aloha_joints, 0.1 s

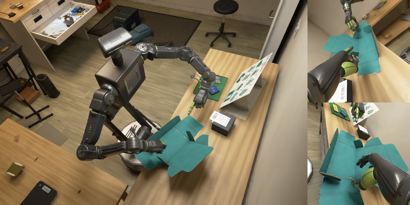R joints 11 65 -4 120 84 -71 -18, 402 -285 978, 2 4 -100, 66 75 5, 52, tips 15 14 125, 24 80 125, 6 81 125, -10 40 66, -22 39 60. L joints 69 39 -68 83 110 -70 -57, 500 97 976, -1 -14 -99, 5 99 -14, 0, tips 29 -85 80, 27 -145 96, 6 -40 64, -10 -38 58, -22 -38 54. Torso joints 453. Base. Camera 751 -705 2138, -36 49 -79, 87 47 -11
[1.212, 0.674, -1.184, 1.455, 1.913, -1.217, -0.992, 0.00, 0.029, -0.085, 0.080, 0.027, -0.145, 0.096, 0.006, -0.040, 0.064, -0.010, -0.038, 0.058, -0.022, -0.038, 0.054, 0.197, 1.126, -0.074, 2.092, 1.469, -1.240, -0.314, 0.54, 0.015, 0.014, 0.125, 0.024, 0.080, 0.125, 0.006, 0.081, 0.125, -0.010, 0.040, 0.066, -0.022, 0.039, 0.060, 0.453, 0.000, 0.000, 0.000]

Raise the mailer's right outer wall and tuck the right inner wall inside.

[1.213, 0.673, -1.185, 1.455, 1.909, -1.216, -0.990, 0.00, 0.029, -0.085, 0.080, 0.027, -0.146, 0.094, 0.006, -0.040, 0.064, -0.010, -0.038, 0.058, -0.022, -0.038, 0.054, 0.336, 1.026, -0.252, 2.172, 1.239, -1.269, -0.036, 0.54, 0.015, 0.013, 0.125, 0.023, 0.080, 0.125, 0.006, 0.081, 0.126, -0.010, 0.040, 0.066, -0.021, 0.039, 0.060, 0.453, 0.000, 0.000, 0.000]
